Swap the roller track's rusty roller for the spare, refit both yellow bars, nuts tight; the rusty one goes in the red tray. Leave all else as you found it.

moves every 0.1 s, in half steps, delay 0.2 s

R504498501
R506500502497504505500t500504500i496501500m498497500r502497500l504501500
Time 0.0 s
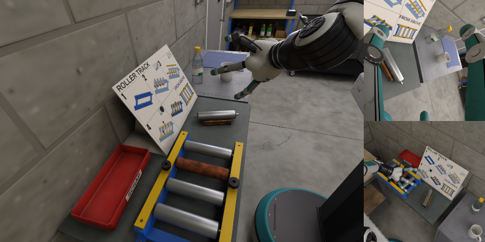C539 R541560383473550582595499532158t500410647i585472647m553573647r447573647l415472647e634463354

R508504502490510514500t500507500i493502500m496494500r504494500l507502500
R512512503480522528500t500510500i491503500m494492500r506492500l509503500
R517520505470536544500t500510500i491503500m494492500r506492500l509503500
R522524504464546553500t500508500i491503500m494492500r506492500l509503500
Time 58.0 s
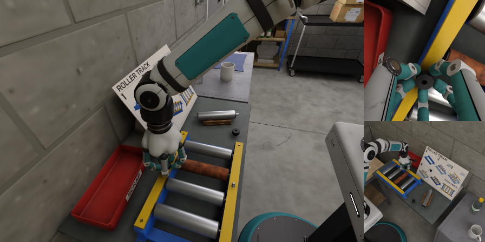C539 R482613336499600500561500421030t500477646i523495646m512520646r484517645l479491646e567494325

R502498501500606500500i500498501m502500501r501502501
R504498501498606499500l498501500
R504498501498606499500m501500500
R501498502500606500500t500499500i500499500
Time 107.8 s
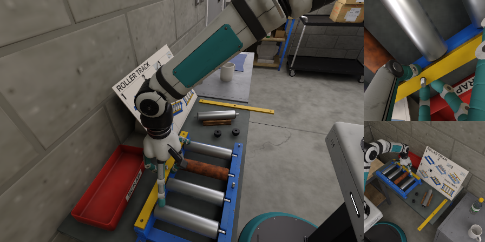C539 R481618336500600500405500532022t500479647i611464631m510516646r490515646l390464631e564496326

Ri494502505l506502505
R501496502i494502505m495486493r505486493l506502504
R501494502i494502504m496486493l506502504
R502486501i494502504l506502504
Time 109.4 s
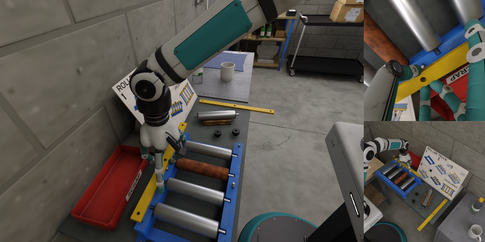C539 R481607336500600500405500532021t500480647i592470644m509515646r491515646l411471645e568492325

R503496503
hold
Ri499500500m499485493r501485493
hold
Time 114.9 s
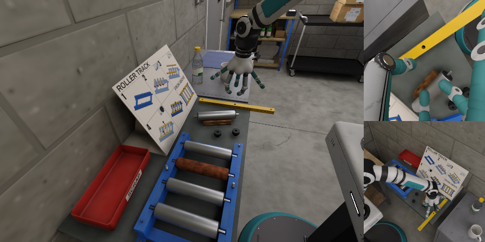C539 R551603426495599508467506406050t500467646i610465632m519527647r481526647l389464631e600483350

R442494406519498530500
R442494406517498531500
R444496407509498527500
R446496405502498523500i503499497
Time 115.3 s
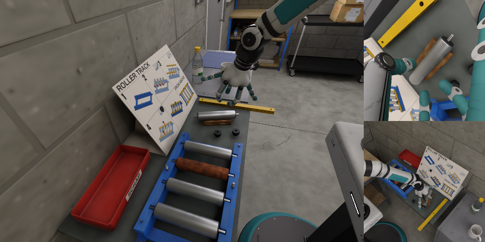C539 R536601403474593526465516408050t500467646i611464631m519527647r481526647l388464630e608477331

R448498404494496515500
R453500401487496503500
R458502398480496491500i502499498
R461502397476498481500
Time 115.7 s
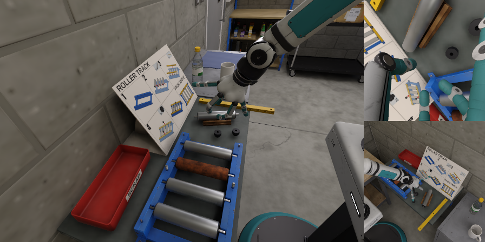C539 R524601383461588526465512407050t500467646i612464630m519527647r481526647l388464630e610476325

R463504395475498475500i501499499
R465506396476498471500
R465504396479498468500
R466506400482500466500
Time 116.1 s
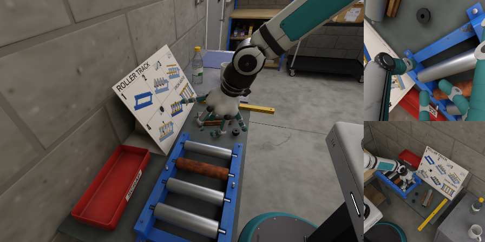C539 R516602360474596512467503406050t500467646i613463629m519527647r481526647l388464630e604477325

R472510416487500472500
R480516435491498479500
R491520463495498486500
R497522487
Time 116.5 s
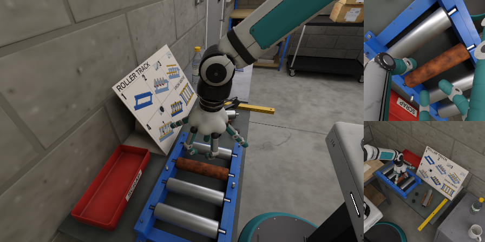C539 R509604340496600502467500406050t500467646i613463629m519527647r481526647l388464630e591480324

R502514499
hold
hold
hold
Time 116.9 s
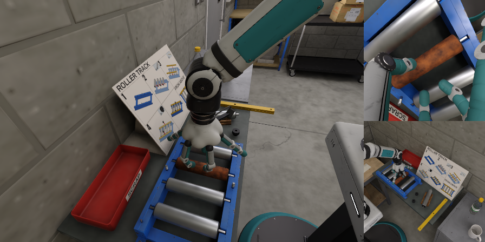C539 R509608336500600500468500405050t500467646i613463629m519527647r481526647l388464630e587482324

hold
hold
R502498501
R500500500
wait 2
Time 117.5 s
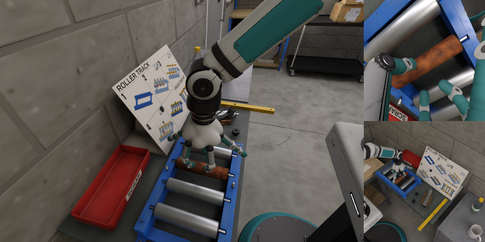C539 R508608336500600500468500405050t500467646i613463629m519527647r481526647l388464630e587482324

hold
R505512503
R505530503
R504540501
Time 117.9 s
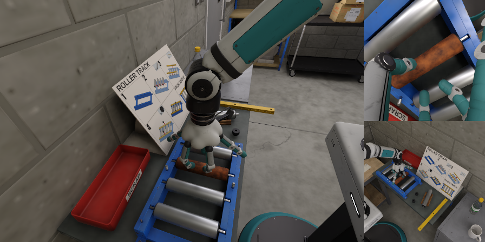C539 R508608336500600500468500405050t500467646i613463629m519527647r481526647l388464630e587482324

R504540501
R504534501
R503526503
R504514501
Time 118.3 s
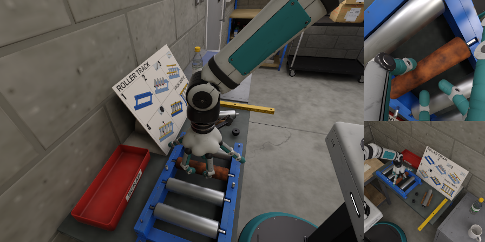C539 R509616336500600500468500405050t500467646i613463629m519527647r481526647l388464630e582484325

hold
hold
hold
Rt500503500m498497500r502497500
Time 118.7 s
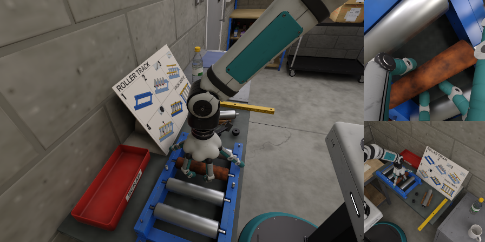C539 R509620336500600500468500405050t500467646i613463629m519527647r481526647l388464630e580485325

Rt500506500m496494500r504494500
Rt500509500m494492500r506492500
Rt500507500m497496500r503496500
Rt500503498m498497498r502497498
Rt500511494i497501502m495491495r505491495l502501502
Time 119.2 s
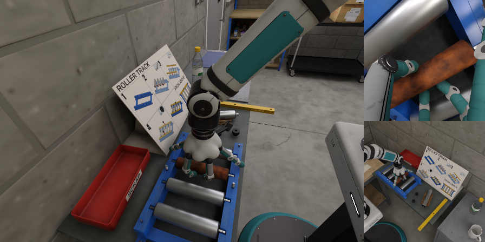C539 R509620336500600500468500405039t500472647i613463629m516522647r484522647l388464630e580485325

Rt500519490i494502505m491485491r509485491l505502504
Rt500521489i494502505m490484491r510484491l508502506
Rt500521489i494502505r509484491l506502505
Ri494502505m493485492l506502505
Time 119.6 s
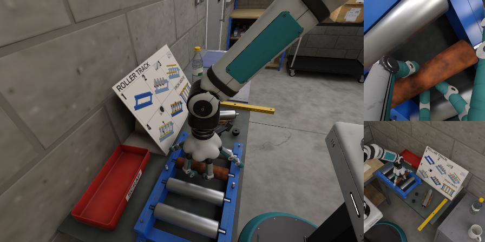C539 R509620336500600500468500405035t500473646i609464633m513521646r486521646l392465633e580485325

R501496502i494502505r506484492l506502504
Ri494502504m495484492l506502504
R501492502i494502504l506502504
R504484501i494502504l506502504
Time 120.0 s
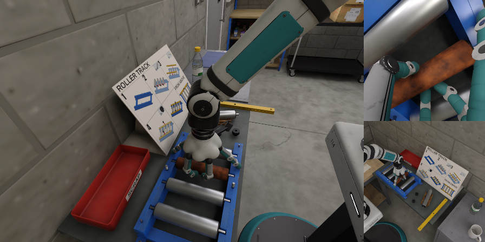C539 R509620336500600500468500405034t500473646i604466637m512521645r487521646l397467638e580485325

R504476501i494502504r505483492l507502504
R504468501i494502504m496484492l506502503
R501460502r504483492l505502503
R501452502t500522488l505502503
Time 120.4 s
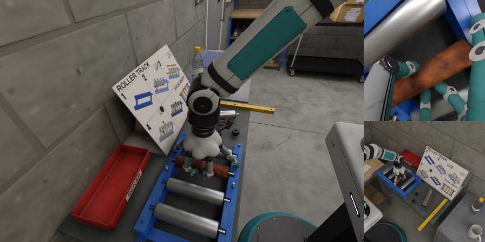C539 R509616336500600500468500405034t500473646i597468641m512521645r487520645l404469642e583484325

R502454501
R502464501t500521488m497483493r504483492
R502478501
hold
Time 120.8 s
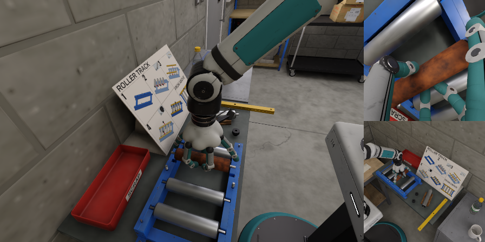C539 R509608336500600500468500405034t500473646i594469644m513520645r487520645l409471645e588481324

Rt500522488m498483492r502483492
hold
hold
hold
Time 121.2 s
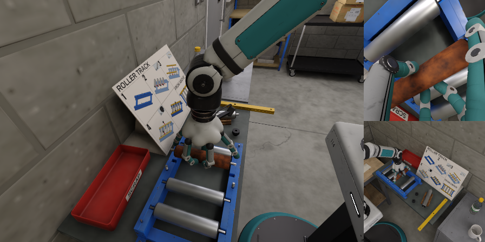C539 R509606336500600500468500405034t500473646i594469644m513520646r487520645l410471645e589481324

R487492501500510500500m499483493r501482493
R468488498500522500500
R437490496500540500500
R413494494500558500500
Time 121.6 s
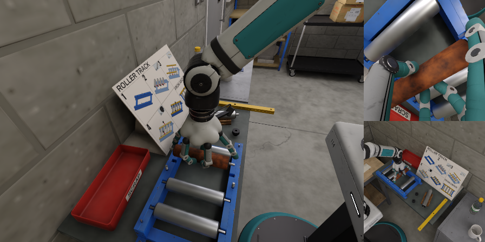C539 R505605336500600500461500408034t500472646i594469644m513520645r487520646l410471645e586482324

R396498494500566500500
R394498493499568502500
R394496493499570502500m500483493r500482492
R394494493499570502500
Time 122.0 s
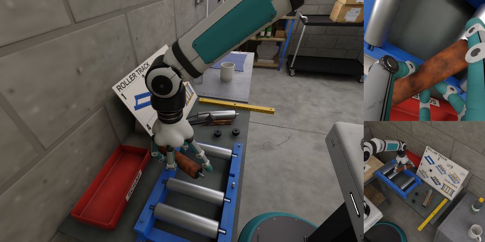C539 R484605335501600500424501436034t500472646i594469644m513520645r487520646l410471645e571490324

R394496493499570502500
R395498491499570502500m501483494r500483493
R401496493499566502500
R406496494499560502500
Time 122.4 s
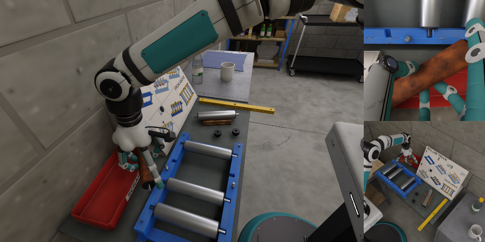C539 R463605333501600500403501477034t500472646i594469644m513520645r487519646l410471645e559501325

R422504496501550502500
R441514497501538502500m502483493r499482493
R466520497499524502500
R488524499499510502500
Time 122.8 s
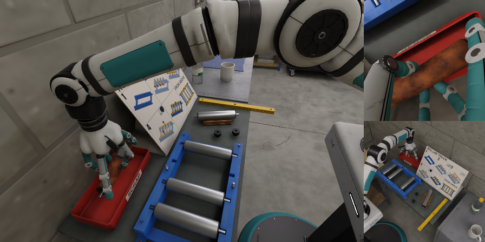C539 R443607331501600500402501521034t500472646i594469644m513519646r487519646l410471645e542523324

R499516502
R502504501499500502500m503483494r498482493
hold
hold
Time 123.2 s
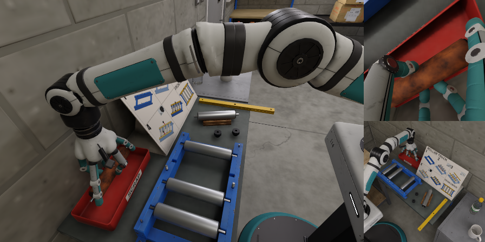C539 R441611331501600500403500526034t500472646i594469644m514519646r486519646l410471645e540527324

hold
Rr497483493
hold
R506494502
hold
Rt500523487m504483494r496483494
hold
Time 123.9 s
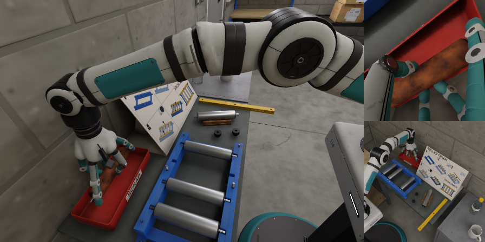C539 R441611331500600500403500525034t500472646i594469644m514519646r486519646l410471645e541526324

hold
R504510501
R504524501500502500500
R504538501
R504544501
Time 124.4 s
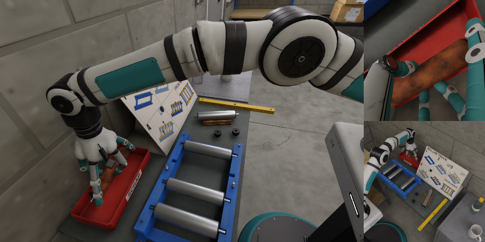C539 R441613331500600500403500526034t500472646i594469644m514519646r486519646l410471645e540527324

R504542501t500524487m505484494r495483494
R504532501
R501522502
R504518501
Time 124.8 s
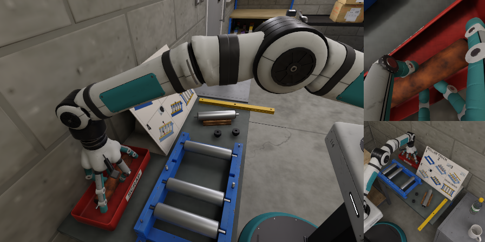C539 R441622331500600500404500526034t500472646i594469644m514519646r486519646l410471645e539531324

R504508501
R504500501
hold
hold
